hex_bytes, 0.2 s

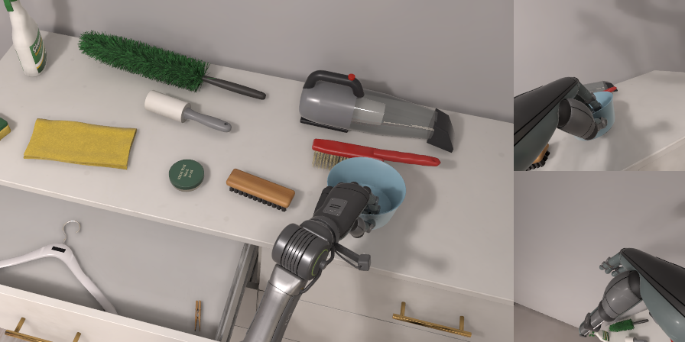R 372 329 697, -91 -4 41, 41 5 91, 114, tips 18 -13 147, 25 124 148, 5 125 149, -15 125 145, -33 123 122. L 252 965 633, 50 83 26, -28 44 -85, 0, tips 20 -49 146, 23 -67 149, 4 -59 148, -15 -60 145, -33 -69 129. Camera 1062, 2 79 61, 100 -3 0

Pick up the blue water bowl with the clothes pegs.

8008008008008008000008008008008008008008008008008008008008008008007D07FC7AE81D82582CFFF800800800800800800800800800800800800800800800
